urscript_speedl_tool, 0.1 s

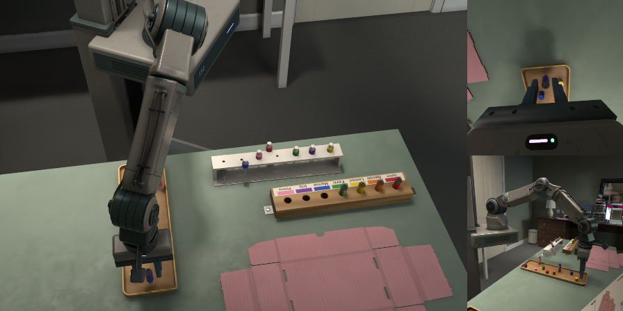R -172 1038 574, 0 100 0, -99 0 -15, 28. Base. Camera 1091, 0 76 65, 100 0 0

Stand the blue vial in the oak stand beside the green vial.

speedl(in_tool([-0.002, -0.002, 0.007, 0.00, 0.00, 0.00]), a=5)
rq_move(190)
set_base([0.000, 0.000, 0.00])
